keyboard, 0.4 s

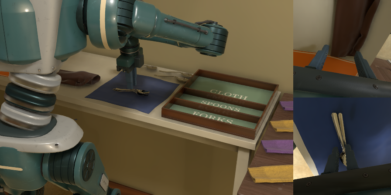R -45 675 1389, 5 100 7, 43 -9 90, 16. L -367 652 1558, 0 100 -1, -38 -1 -92, 60. Base. Camera 719, 0 46 89, 100 -1 0

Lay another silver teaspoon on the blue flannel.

R> r13 s1 z3
